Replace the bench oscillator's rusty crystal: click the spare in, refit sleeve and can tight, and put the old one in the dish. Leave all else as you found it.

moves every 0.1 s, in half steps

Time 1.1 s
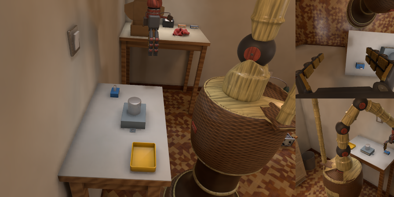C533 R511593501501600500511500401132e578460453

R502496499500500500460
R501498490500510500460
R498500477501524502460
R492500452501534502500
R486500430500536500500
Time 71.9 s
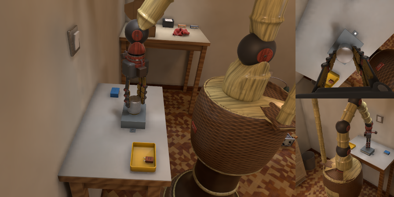C533 R495619422500600500577500564053e561467428

R504506501
hold
hold
R503502503500538500500
R503500503500578500500
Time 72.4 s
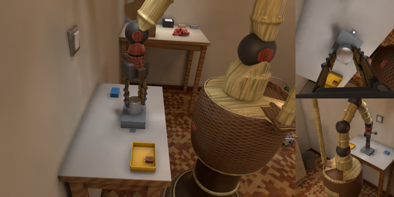C533 R495619422500600500583500555052e560468427

R503500503500600500500
R504500501500608500500
R502500501500612500500
R502500501498614501500
R502500501498614501500
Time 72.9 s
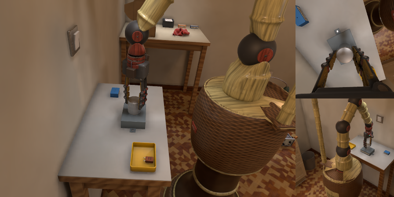C533 R495619422500600500592500460052e560468427

R502500501500612500500
R502500501500612500500
R502500501498614501500
R502498501498614501500
R502498501499612502500
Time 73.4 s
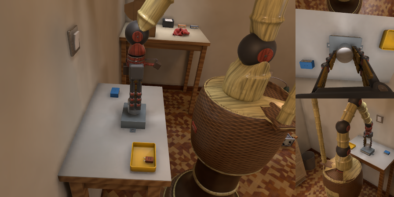C533 R495619422500600501501501400052e560468427

R502498501498612501500
R502498501498612501500
R502498501498612501500
R501498502498612501500
R501498502498612501500
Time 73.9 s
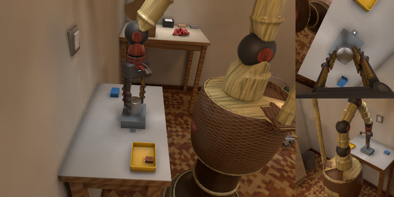C533 R495619422501600501414501449052e560468427

R501498502498612501500
R501498502499612502500
R501496502499610502500
R501496502499610502500
R501496502499604502500
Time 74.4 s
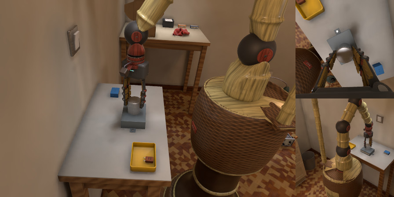C533 R495619422501600500413501549052e560468427

R501496502499566502500
hold
hold
R501496502499500502500
R501496502499500502512
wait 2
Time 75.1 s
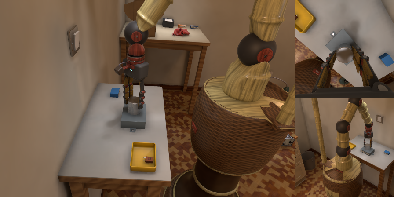C533 R495619422501600500424501565054e560468427

hold
hold
hold
R504498501500492500500
R502498501500454500500
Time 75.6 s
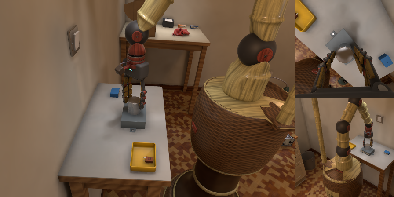C533 R495619422500600500419500559065e560468427

R501498502500412500500
R501498502500392500500
R503496503500390500500
R502496501500390500500
R502496501499388502500
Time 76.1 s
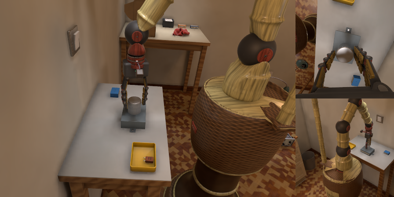C533 R495619422500600500407500464065e560468427

R501498502499388502500
R503498503502388501500
R503498503502388501500
R502498501500390500500
R501498502500390500500
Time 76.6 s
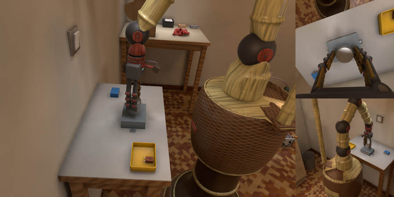C533 R495619422500600500474500403065e560468427

R501496502502388501500
R501496502502388501500
R502498501500388500500
R501498502500390500500
R501496502500390500500
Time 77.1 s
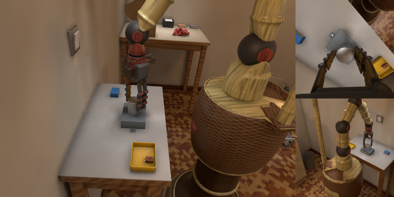C533 R495619422500600500578500437065e560468427

R501496502502388501500
R502498501502388501500
R502498501500388500500
R501498502500396500500
R501496502500436500500
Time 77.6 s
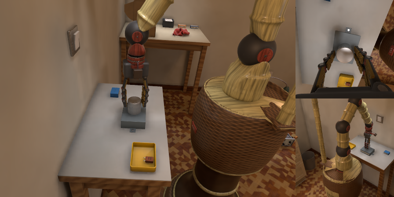C533 R495619422500600500595500530065e560468427

R504496501500478500500
hold
R501498502500500500460
R501498502500500500460
R501498502500500500460
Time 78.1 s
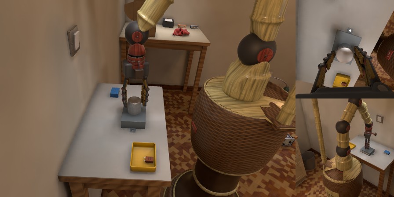C533 R495619422500600500594500534065e560468427

hold
hold
R502496501499502502460
R502496501499500502460
R502496501500500500490
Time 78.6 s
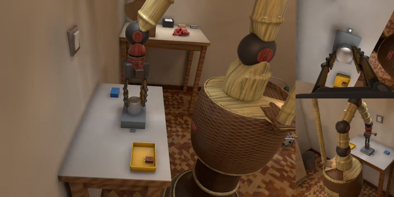C533 R495619422500600500594500534053e560468427

R502496501500500500490
R502496501500500500490
hold
hold
R502496501500508500500
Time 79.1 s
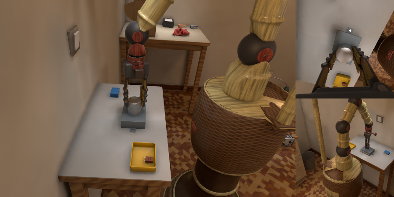C533 R495619422500600500594500533053e560468427

R502496501500546500500
R502496501498588499500
R501496502498608499500
R502496501498612499500
R502496501498612499500
